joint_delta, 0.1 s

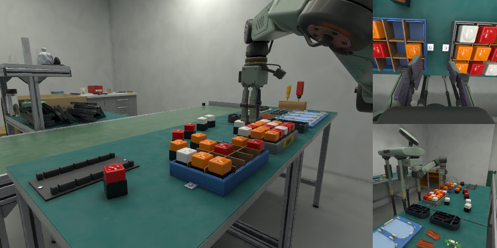R joints -85 108 67 133 -119 -94 -56, 530 68 131, 0 -1 -100, 6 -100 1, 52. Torso joints 597. Base. Camera 246 697 241, 65 -73 -21, -74 -67 0

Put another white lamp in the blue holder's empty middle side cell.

R607519532457510520426500 B500500500
